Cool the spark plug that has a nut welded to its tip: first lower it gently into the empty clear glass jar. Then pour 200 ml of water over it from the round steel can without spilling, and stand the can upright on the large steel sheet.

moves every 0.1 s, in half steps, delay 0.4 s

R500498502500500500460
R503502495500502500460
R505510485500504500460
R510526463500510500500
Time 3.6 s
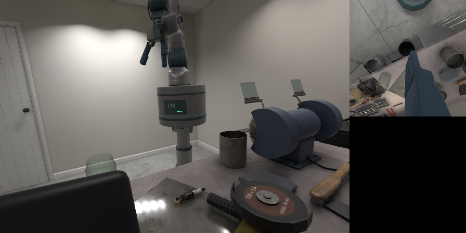C511 R490480438500600500595500469090e506359513

R515542439500516500470
R522554421500520500500
R522558413498522500500
R523560411498522500500
R524560413498522500500
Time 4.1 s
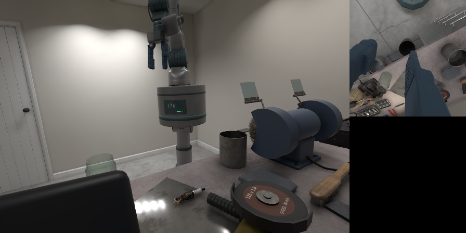C511 R492484433500600501594500465045e505360508

R524562413498524498500
R523560411496524499500
R523560409496524501500
R523560411496522501500
R521562411498522500500
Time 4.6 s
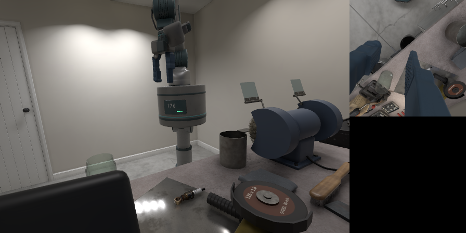C511 R497500410500600502585501447044e505370483

R521560411498522498500
R521558411498524498500
R520558414496522501500
R521556418496522501500
R520552422496520501500
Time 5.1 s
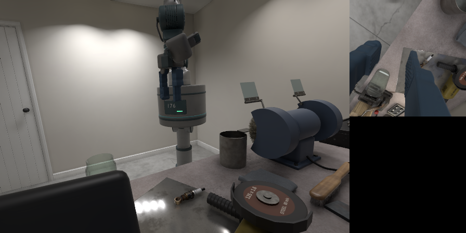C511 R503516387500600501573501431044e506387462

R517546429498518498500
R514542433498518498500
R513538440498516500500
R513536446496514501500
R512532452496512501500
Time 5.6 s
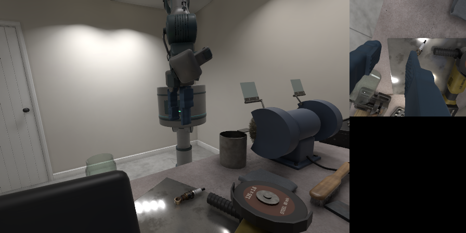C511 R509531366500600501558501419044e509409445

R509528459498512498500
R505520468498508498500
R503512479498506500500
R502504491
hold
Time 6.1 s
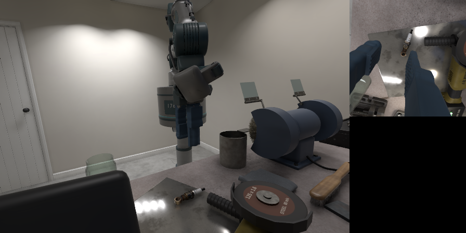C511 R513542351500600501547501412044e511431437

hold
hold
hold
hold
R497496505
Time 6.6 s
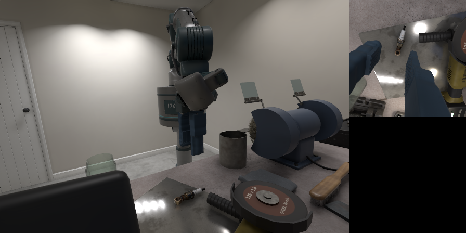C511 R514545347500600500544501410044e512441434

R497494507
hold
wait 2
R499498504
R497510505e498526498
R497526505e498544498
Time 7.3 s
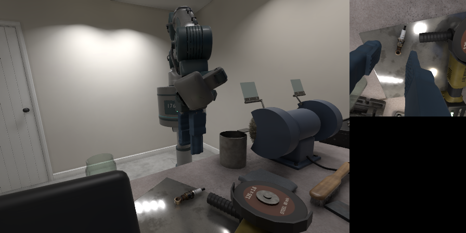C511 R514544347500600500544500410044e512440435

R497544505e497562497
R498552502e500568498
R499550504e499564496
R499542504e500558498
R499536504e498552498
R499534504e498552498
R499530504e498550498
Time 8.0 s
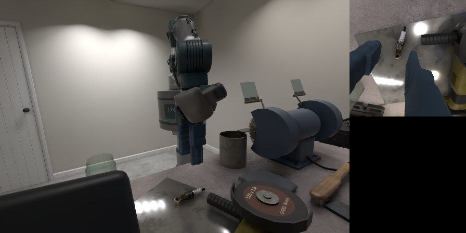C511 R513553347500600500544500410044e511448434

R498516502e498538500
hold
hold
hold
hold
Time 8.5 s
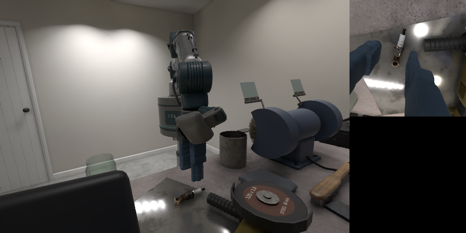C511 R513564347500600500544500410044e511459434

hold
R497510505
R495522503
R491542504
R490550502500498498500
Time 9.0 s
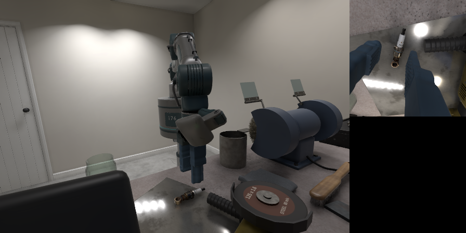C511 R513564347500600500544500410044e511460435

R491548506
R495532503
R497522505498500500500
R497518507
R497514507
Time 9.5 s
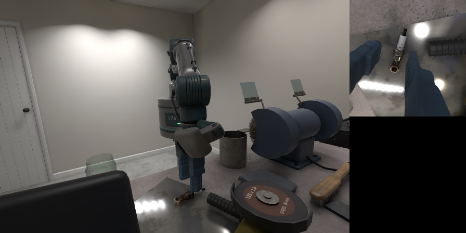C511 R512572347500600501545501410044e511467434

R499508504
R499502504
hold
R499502504500500500460
R499502504500500500460
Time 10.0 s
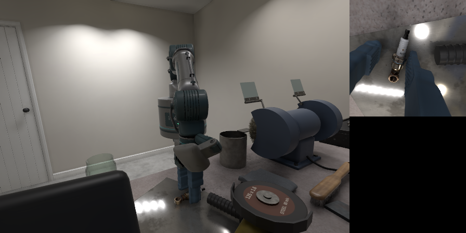C511 R511579347500600500545500411044e510471433

R499502504500500500460
R499502504500500500468
hold
hold
hold
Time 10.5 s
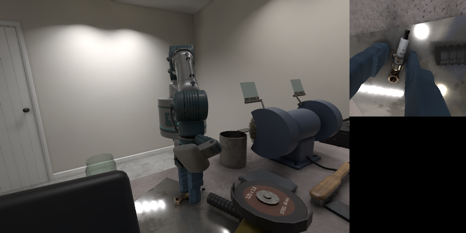C511 R511579347500600500545500411023e510472433

hold
R499498504498496500500
R497492507498492500500
R483492518500480500500
R470494531500466498500
R474496528500442498500
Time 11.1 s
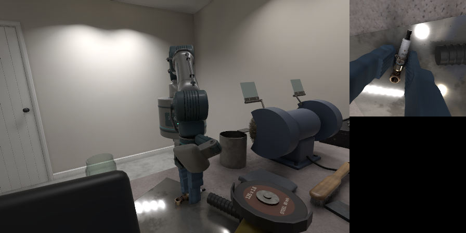C511 R511579347500600500545500411022e510472433

R487496515500424500500
R499496504500416502500
R500496502500414500500
R499496504500414500500
R497496505500414500500
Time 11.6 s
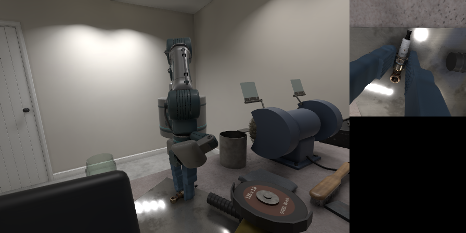C511 R507579351501600499566499424021e508464434

R499496504500414500500
R497496505500416500500
R483496518500432500500
R470496531500450500500
R473500526500470500500
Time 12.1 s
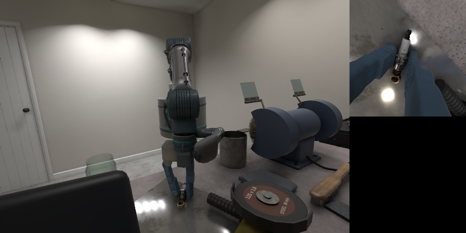C511 R507579351500600500599500490020e508464434

R488502513500484500523
R498504502
hold
R498500502500500500500
hold
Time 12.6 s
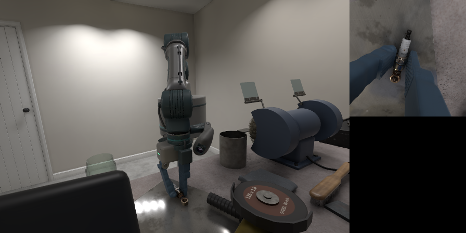C511 R503579355500600499591500542020e505460435

hold
R499492504
R501484504
R501470504500502498500
R503460505499506496500
R502458508500512492500
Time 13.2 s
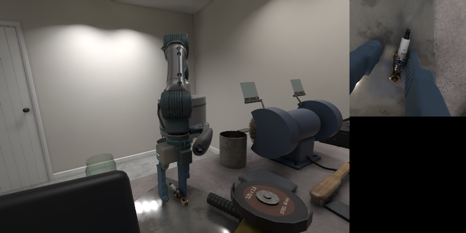C511 R503579355500600500589500545044e505460435

R500464508501520487500
R497470507500526484500
R497476507500532480500
R499476506501534477500
R497478507501534477500
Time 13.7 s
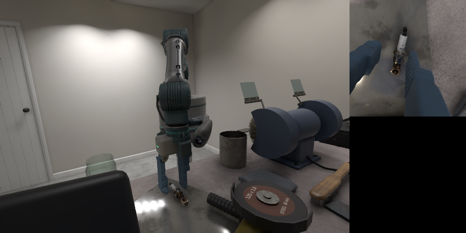C511 R503573356503600500591498541044e505454436

R497480505501534477500
R497480505503534477500
R497480507503534477500
R499480506503532477500
R499482506503532477500
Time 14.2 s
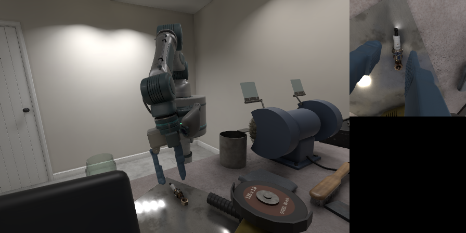C511 R503567356519598498597481515044e499450438

R499482504505532476500
R497482505505534476500
R497484505505532476500
R497484507507532476500
R497486505507532476500
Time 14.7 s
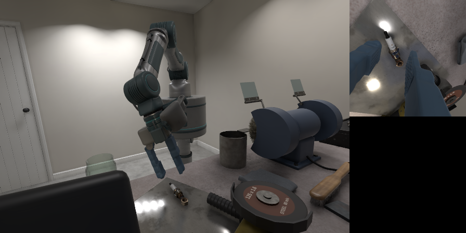C511 R503563357537593492592462486044e492447440

R497486505507532478500
R497486505507532478500
R499486504507532476500
R497488505507532476486
R497490505509532475500
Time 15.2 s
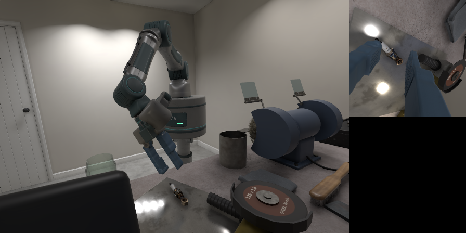C511 R502559358551584484574447459044e486445442

R497490505509532477500
R497490503509532477500
R497490503509530477500
R497490503511530475500
R497492505511530475500
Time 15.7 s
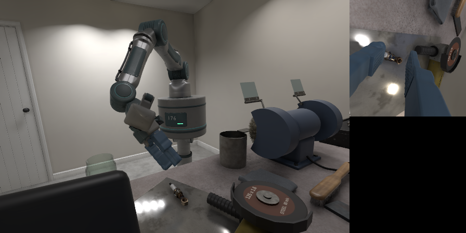C511 R501557358562574473547438437029e482444443

R495494505511532477500
R495494505509532477500
R497494503509530477500
R497496503511530475500
R495498503511530477500
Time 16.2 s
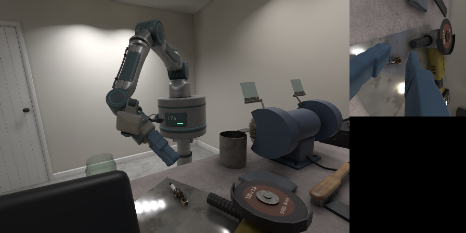C511 R500555358567564462515439423030e478443445

R495498505511530477500
R495496503511530477500
R495498503511530477500
R495502503511532477500
R495502503511532477500
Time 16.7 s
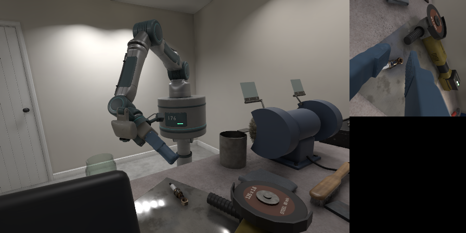C511 R499555359567555449481447417030e476443446

R495502503513530477500
R493504504511530477500
R493506506511530477500
R493506506511532477500
R495506503512532479500
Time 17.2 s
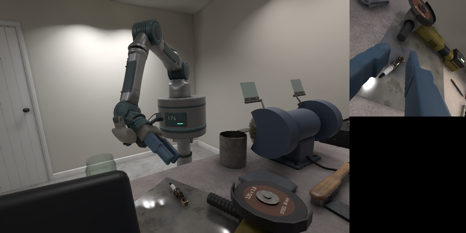C511 R497555359561547437449463423030e475442446

R495508503512532479500
R493510504510530479500
R491510506510528481500
R493506504507520486500
R497502503504514491500
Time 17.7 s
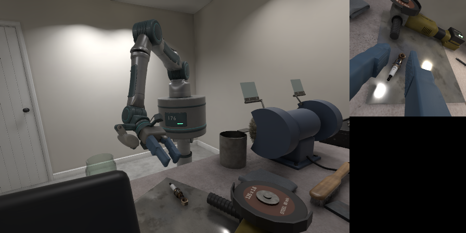C511 R495557360551543426424483437030e476442446

hold
hold
hold
hold
hold
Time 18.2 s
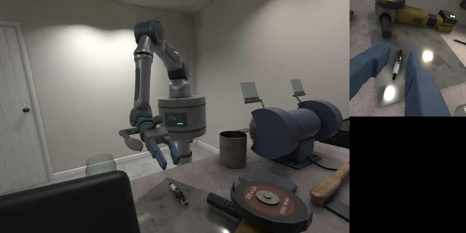C511 R493560360541542419411499454030e477443445

R504498501
hold
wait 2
R502508498
R505520495
R508540488500498498500
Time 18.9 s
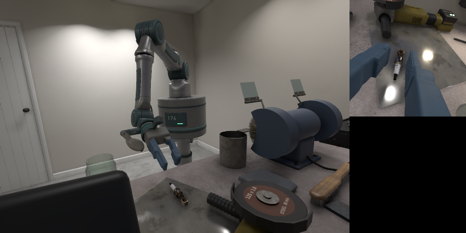C511 R494560360541542419411500455030e478443445

R509550486500496498500
R509554486500496500500
R510544490
R507530494
R506520501
R504510501
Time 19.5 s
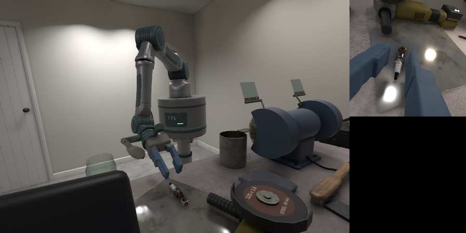C511 R495567358542542420411501454030e478451442

R504508501
hold
hold
hold
R502500502500500500470
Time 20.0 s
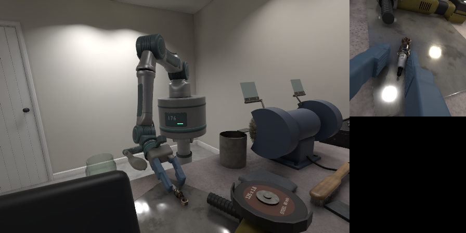C511 R497576356543542420412500453030e479459440

hold
hold
hold
hold
hold
hold
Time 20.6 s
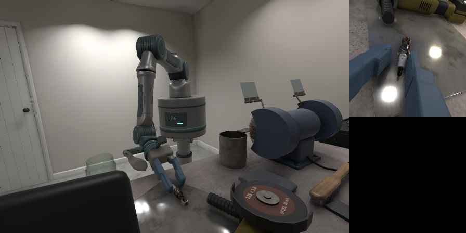C511 R497576356543542420412500453020e479459440

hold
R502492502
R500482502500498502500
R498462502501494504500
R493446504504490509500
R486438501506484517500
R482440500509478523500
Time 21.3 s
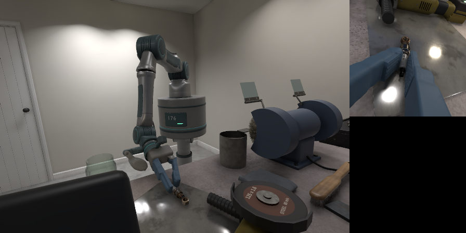C511 R497576356543542420412500453011e479459440

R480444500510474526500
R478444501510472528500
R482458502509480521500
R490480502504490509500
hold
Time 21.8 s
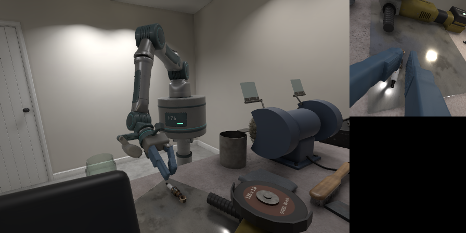C511 R495564356546550426418493444002e478446444

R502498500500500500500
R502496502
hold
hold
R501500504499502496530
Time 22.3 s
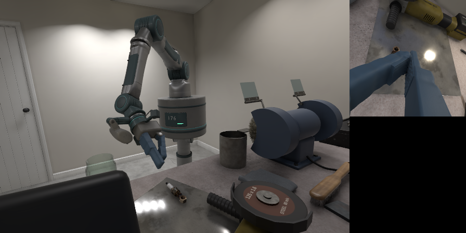C511 R491556355548560436428485432000e477438447

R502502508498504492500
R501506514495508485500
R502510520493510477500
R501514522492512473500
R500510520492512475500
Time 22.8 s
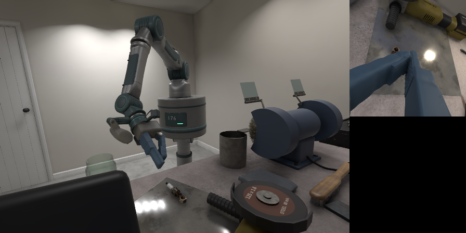C511 R491556355548560436428486433000e477438447

R502506516494510481500
R501504512495508487500
hold
hold
hold
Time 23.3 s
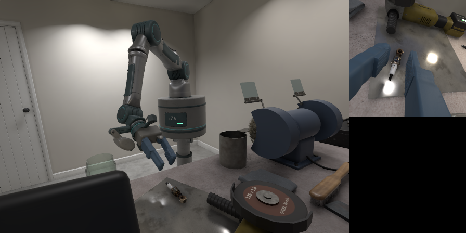C511 R491559359552547429420497440030e473443446

hold
R504508499
R507522496
R510540492
R512550489
R512552489498502500500
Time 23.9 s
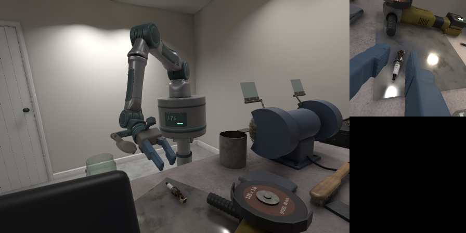C511 R491560360552543426418500443030e472446446

R513544493
R510530498
R506520499
R504512501
R504508501
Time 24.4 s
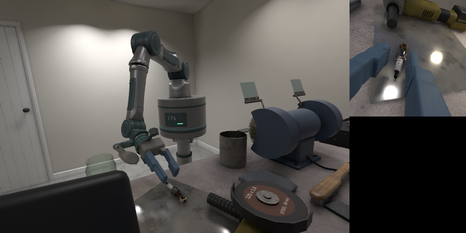C511 R493570358552542426418500443030e473455443

hold
hold
R502502502502500500470
hold
hold
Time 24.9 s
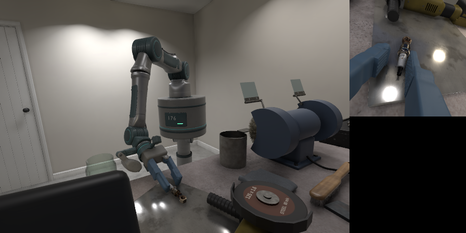C511 R495576357551542425418499443030e474461441

hold
hold
hold
hold
hold
R503494503
